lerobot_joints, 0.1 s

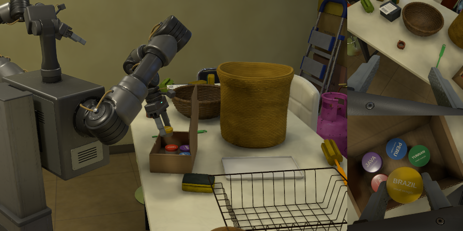R joints 127 -1 -117 114 -71 21 80, 453 -101 133, 15 -29 -94, -89 -46 0, 51. L joints 20 118 27 129 -60 18 -39, 424 401 420, 78 -17 -60, -21 -98 0, 78. Torso joints 720. Base. Camera -706 -1352 800, 65 68 -34, 72 -70 -2
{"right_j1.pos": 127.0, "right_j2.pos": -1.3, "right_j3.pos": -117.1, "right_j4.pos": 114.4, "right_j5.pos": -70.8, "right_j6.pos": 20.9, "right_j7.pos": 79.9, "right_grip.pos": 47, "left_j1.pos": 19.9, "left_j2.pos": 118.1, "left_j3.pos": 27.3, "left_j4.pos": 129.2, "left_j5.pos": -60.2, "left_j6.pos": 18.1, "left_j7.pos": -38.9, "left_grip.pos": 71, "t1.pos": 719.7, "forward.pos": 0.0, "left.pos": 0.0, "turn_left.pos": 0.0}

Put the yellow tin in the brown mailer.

{"right_j1.pos": 125.6, "right_j2.pos": -1.6, "right_j3.pos": -117.7, "right_j4.pos": 114.5, "right_j5.pos": -70.5, "right_j6.pos": 19.4, "right_j7.pos": 80.5, "right_grip.pos": 39, "left_j1.pos": 19.8, "left_j2.pos": 118.2, "left_j3.pos": 27.3, "left_j4.pos": 129.2, "left_j5.pos": -60.2, "left_j6.pos": 18.1, "left_j7.pos": -38.9, "left_grip.pos": 71, "t1.pos": 719.6, "forward.pos": -0.1, "left.pos": 0.0, "turn_left.pos": 0.0}
